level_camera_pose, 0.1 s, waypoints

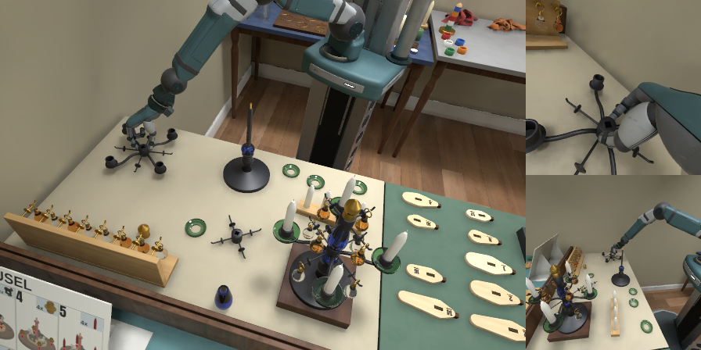R -326 740 779, 2 96 -28, -100 0 -7, 13, tips 15 26 124, 15 64 125, 6 44 64. Base. Camera 785, 6 73 68, 100 -8 0
R418685445502596472400500493013t500500500i500500500m500500500 B500500500

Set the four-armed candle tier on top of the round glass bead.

R427672442502596472400500494000t504533488i506470487m500501498
